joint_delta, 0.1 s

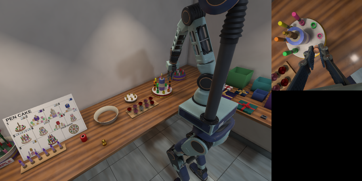R joints -17 18 -37 130 23 19 -12, 448 -137 179, 28 -14 -95, -43 -90 1, 15. Torso joints 376. Base. Camera -317 709 773, 73 -44 -53, -57 -82 -11

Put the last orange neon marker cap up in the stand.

R520512535509527477481491 B500500500
